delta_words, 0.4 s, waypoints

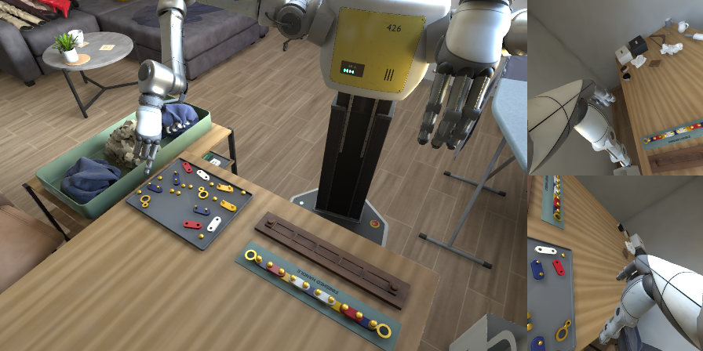R -343 629 704, -37 92 -14, 22 -6 -97, 71, tips 9 -10 133, 17 108 136, 6 47 80, -11 43 71. L 251 280 411, 0 100 0, 37 0 93, 104, tips 9 10 133, 25 -112 135, 6 -113 135, -11 -113 131. Base. Camera 863, -1 71 71, 100 1 0

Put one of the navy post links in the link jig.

R right 18 down 82 away 133 tipaway 8 cw 2 tipright 22 open 1t500500500i500505499m500500501r500500500 L down 1 tipaway 0 B500500500
